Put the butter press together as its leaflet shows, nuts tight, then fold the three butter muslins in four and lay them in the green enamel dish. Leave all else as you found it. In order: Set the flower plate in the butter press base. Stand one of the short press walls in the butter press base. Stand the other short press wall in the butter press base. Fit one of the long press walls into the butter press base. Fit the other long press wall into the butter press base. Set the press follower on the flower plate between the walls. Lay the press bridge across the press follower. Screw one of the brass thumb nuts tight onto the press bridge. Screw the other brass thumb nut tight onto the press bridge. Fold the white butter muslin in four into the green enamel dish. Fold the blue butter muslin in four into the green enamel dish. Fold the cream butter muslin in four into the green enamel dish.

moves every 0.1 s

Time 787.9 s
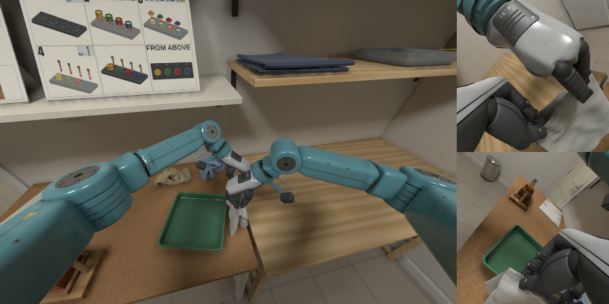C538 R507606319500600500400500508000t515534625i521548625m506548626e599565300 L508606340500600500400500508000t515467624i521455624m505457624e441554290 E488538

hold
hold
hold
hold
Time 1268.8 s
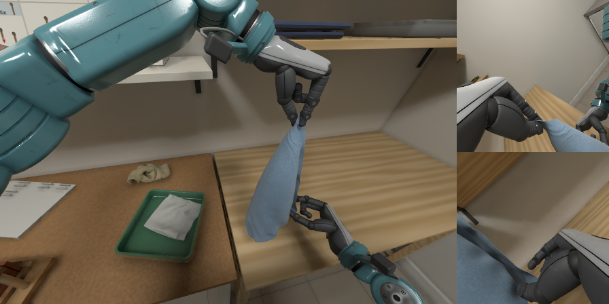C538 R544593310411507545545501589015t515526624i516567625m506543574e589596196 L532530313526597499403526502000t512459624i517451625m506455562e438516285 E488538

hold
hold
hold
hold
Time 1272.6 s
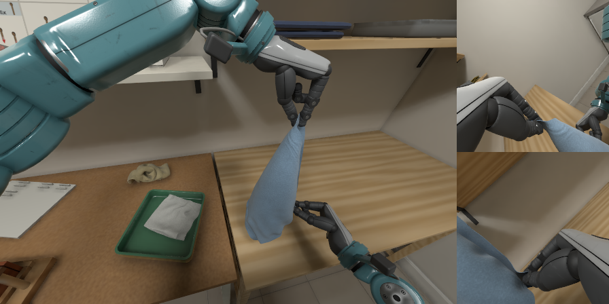C538 R544593310411507545545500589000t513542625i517551625m506545563e589596196 L532530313526597499403526503000t512459624i517451625m506455562e438516285 E488538

hold
hold
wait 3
Le504507502
Le505511504
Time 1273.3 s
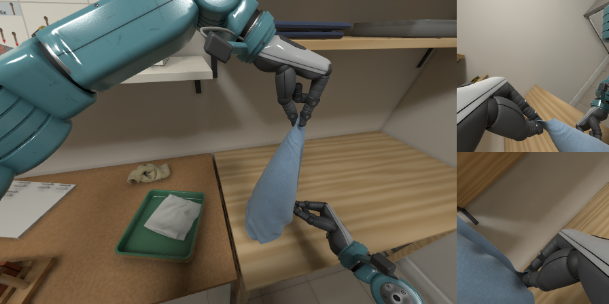C538 R544593310411507545545500589000t513542625i517551625m506545563e589596196 L532530313526597499403526503000t512459624i517451625m506455562e439517285 E488538

R501500501500499499500 L499500500
R502500502500498499500 L497501500499499499500
R504500503499497498500 L494502499498498499500e489499499
R504500505499496498500 L493502499498497498500e485498498
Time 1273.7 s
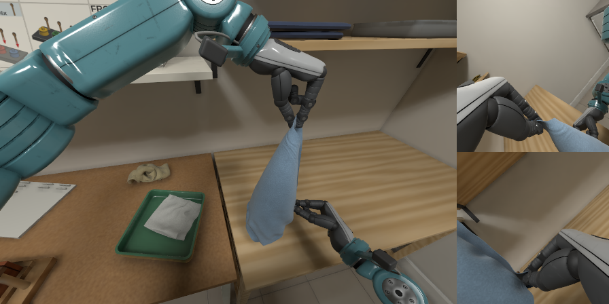C538 R545594311410509542542500591000t513542624i517551626m506545563e592595198 L530531313527596498404527500000t512459624i517451625m506455562e437519286 E488538

R505499506499494497500 L492503499498496498500e485501499
R506498506499494497500 L490504499497496497500e482503499
R507497507499493496500 L489504499496495496500e480506499
R507497508499492496500 L488505498495494496500
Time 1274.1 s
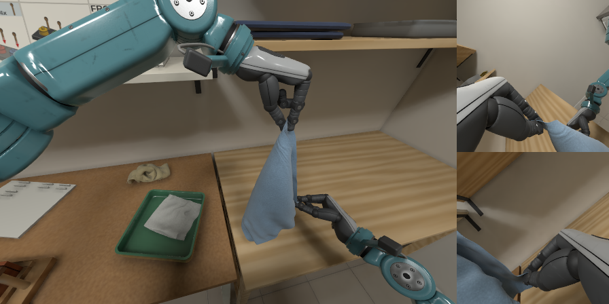C538 R547593313406514532532499595000t513543624i517551626m506545563e602593204 L526532312532595496406532492000t512459624i517451625m506455562e430520285 E488538

R508496509498491495500 L487507499495494496500
R509495510498491495500 L486508499495494496500
R510494511499490494500 L485508498495493495500
R510494512499489493500 L485509499494492494500
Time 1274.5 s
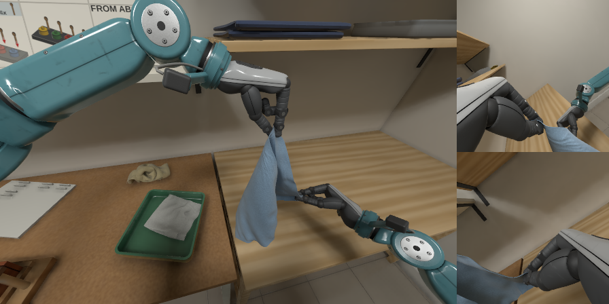C538 R551591317404522518518499598000t512543624i517551626m506545563e611590214 L520535311539592493409537480000t512459625i517452625m506455562e420525284 E488538

R511492513499489492500 L486511499494492494500
R512490513500490491500 L486512499493492494500
R512488513501491491500 L485514499493492494500
R512487513501491491500 L485515500494492494500e476509490
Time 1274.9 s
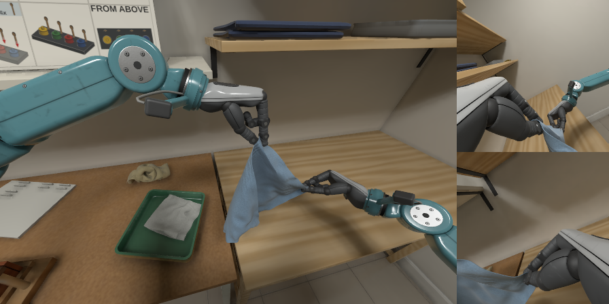C538 R556587322406535504504498600000t512543624i517551626m506545563e619585226 L514541311549587489416543466000t512460625i517452625m506455562e409530281 E488538

R512486513501491490500 L487515501494491494500e478508490
R511484513502491490500 L488515501493491494500e480509490
R510483512502491491500 L489516501493492494500
R508483510501491491500 L491516501494492494500
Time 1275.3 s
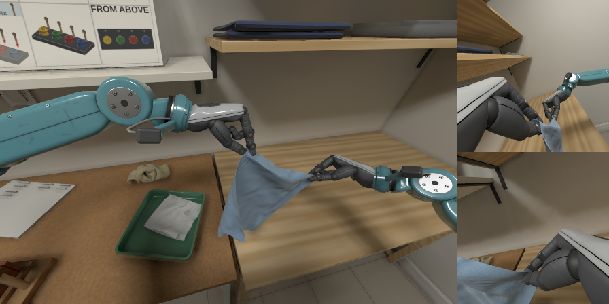C538 R561581327412547493490496599000t512544624i517551626m506545563e625578238 L510547311558581488426546452000t512460625i517452625m506455562e401534277 E488538

R506483508502492490500 L493516501494491495500
R504483508503494490500 L495516502493491494500
R504483507504496491500 L496516502493491494500
R503482506505497491500 L497516502493491494500
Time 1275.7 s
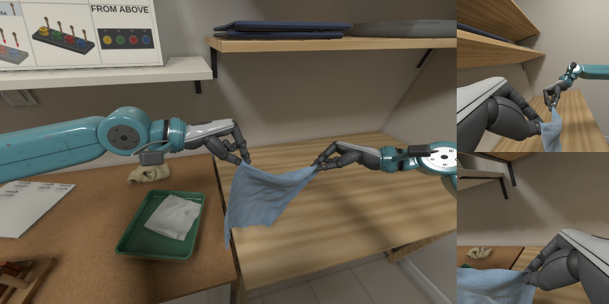C538 R563574330421560488481493598000t512544624i517551626m506545563e629570246 L508554312566574489437546438000t512460625i517452625m506455562e396537274 E488538

R502481505505497490500 L497516503494490494500
R502480505505497490500 L497516502494490493500e495490495
R502480504505497491500 L497516501493491493500e493512496
R501480504505498491500 L498516501492492493500e494540497
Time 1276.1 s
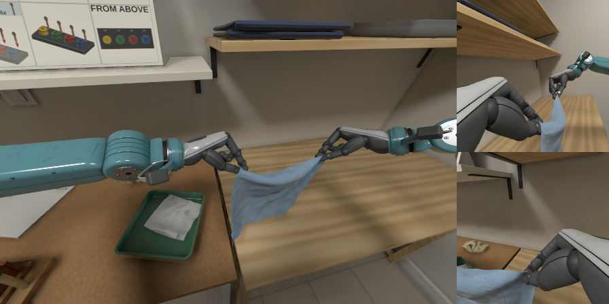C538 R564566332430571490475489596000t512544624i517551626m506545563e631562251 L507560313574566491451545426000t512460625i517452625m506455562e393536272 E488538

R500480503505498491500 L498516502493491493500e496553495
R500480502505497491500 L497515502493490494500
R500480501505498491500 L498514502493490494500
R499481500505499491500 L499513502493490493500
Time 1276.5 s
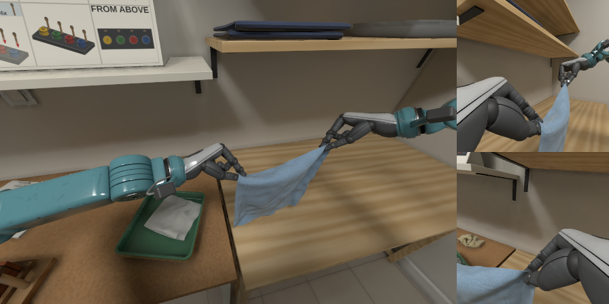C538 R565558333441580494471485595000t512544624i517551626m506545563e632554255 L507566314581558496466541415000t512460625i517452625m506455562e392557269 E488538

R498482499505500491500 L501513502493490493500
R497482499505501491500 L502513502493490493500
R496482499505502491500 L505513502494491493500
R495482498504502492500 L507513502494491494500
